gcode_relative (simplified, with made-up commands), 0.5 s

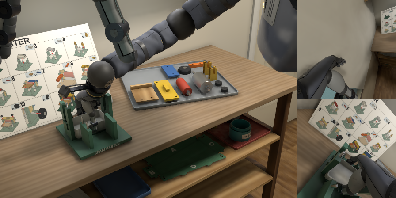R 598 -141 43, -1 0 -100, 65 -76 -1, 70, tips 16 6 124, 23 91 126, 6 91 125, -10 43 56, -22 42 51. L 397 464 514, 0 0 -100, -100 0 0, 96, tips 15 12 123, 21 -106 124, 4 -106 125, -13 -107 122, -28 -104 102. Base. Camera 282 738 619, 12 -87 -48, -99 -12 -4

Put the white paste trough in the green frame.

T1 G91 G1 X0.0 Y-0.2 Z-3.0 A0.0 B0.0 C0.0 S73.7
T1 M100 (thumb) -1.2 -16.5 0.5
T1 M100 (index) 0.8 10.2 0.1
T1 M100 (middle) 0.4 11.1 0.4
